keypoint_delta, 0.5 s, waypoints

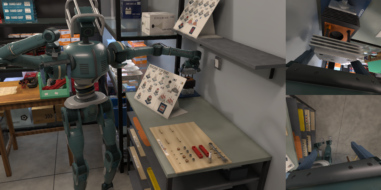R -409 424 1170, 0 100 0, -82 0 -57, 110. L 369 635 1994, -17 75 64, -96 1 -27, 108. Base. Camera 842, 0 40 92, 100 -1 0

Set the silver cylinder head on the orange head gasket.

R499500500 L500506499509500504490500499 B500500500
